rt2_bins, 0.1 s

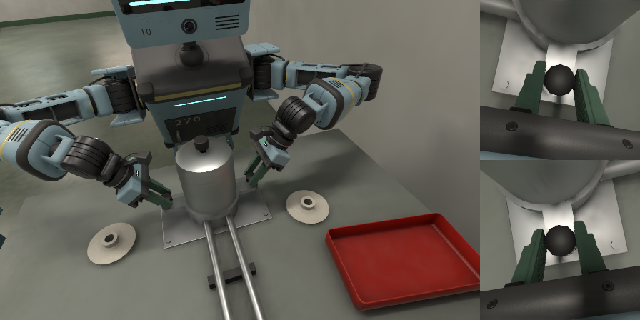R 453 -151 94, -1 57 -82, 100 1 0, 31. L 451 82 94, 0 -58 -82, -100 -1 0, 31. Base. Camera 908 -59 571, -73 18 -65, 28 96 -5

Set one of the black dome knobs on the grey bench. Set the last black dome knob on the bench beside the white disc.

0 127 128 134 128 128 128 255 128 129 135 128 128 128 255 128 128 128
